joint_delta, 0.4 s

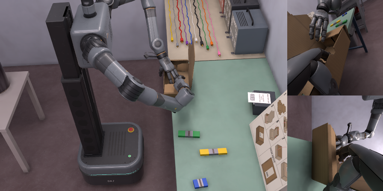R joints 61 67 -103 90 6 45 -3, 528 -114 870, 48 57 -67, -60 77 22, 91, tips 16 -4 124, 29 109 122, 6 98 125, -17 98 121. L joints 71 59 -119 112 -26 -16 109, 426 37 808, 2 -13 -99, -59 80 -12, 96, tips 17 20 118, 29 -109 122, 6 -112 122, -18 -112 119. Torso joints 683. Base. Camera 405 -1509 2181, -6 72 -69, 100 1 -7

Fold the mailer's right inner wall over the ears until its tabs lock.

R399537577587601403464456t502538500i499477506m500491500r500501500 L521481475489530512499500t500500500i500498498m500513503r500501499 B500500500
